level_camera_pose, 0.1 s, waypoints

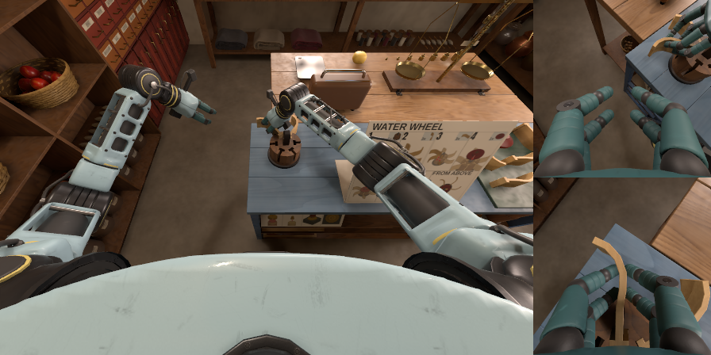R 19 548 526, -28 89 36, 81 2 58, 3, tips 19 -10 130, 19 10 131, -19 9 130, -19 -10 131. L -208 445 484, 37 82 44, 76 0 -65, 23, tips 19 20 131, 19 -19 131, -19 -20 131, -19 20 131. Base. Camera 633, 0 89 46, 100 0 0
R505637381472589536581502558003t500500500i500500500m500500500r500500500 L448611371537582544576500435023t500500500i500500500m500500500r500500500 B500500500

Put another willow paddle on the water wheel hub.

R505642381473589537581500558000t500519490i499465475m499468479r499535474 L448611371536582544577500436023t500501500
